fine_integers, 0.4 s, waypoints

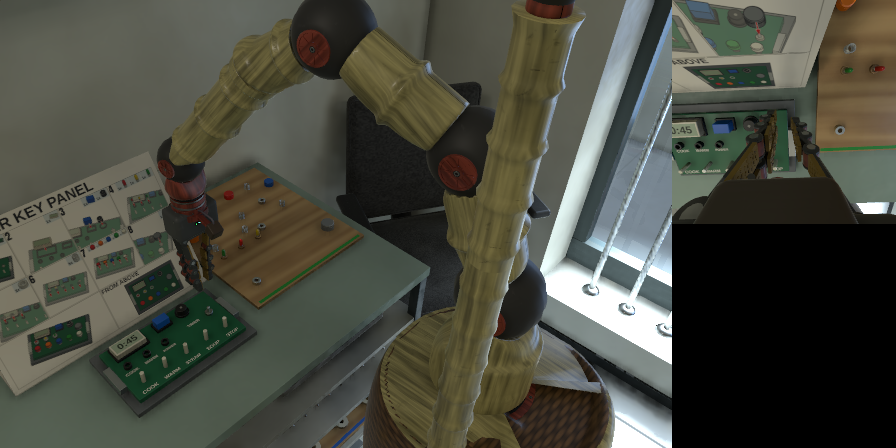R 592 147 80, 0 0 -100, 0 -100 0, 21. Base. Camera -213 612 946, 53 -57 -63, -72 -70 2
59195,14658,8027,-31394,-30,78,2084,0,0,0

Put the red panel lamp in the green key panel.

64984,360,6772,-31427,-26,50,2085,8,-4,1
